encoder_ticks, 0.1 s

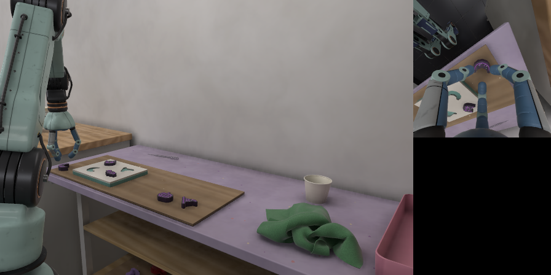R joints -59 12 109 -13 53 34, 224 371 60, 1 0 -100, 84 54 1, 34, tips 0 -25 146, 22 12 146, -21 13 147. Torso joints 149. Camera -215 -677 357, 72 65 -22, 67 -74 1
1373,2183,3287,1900,2656,2433,34,0,-25,146,22,12,146,-21,13,147,149

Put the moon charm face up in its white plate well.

1373,2188,3291,1906,2648,2437,34,0,-25,146,22,12,147,-22,13,147,149
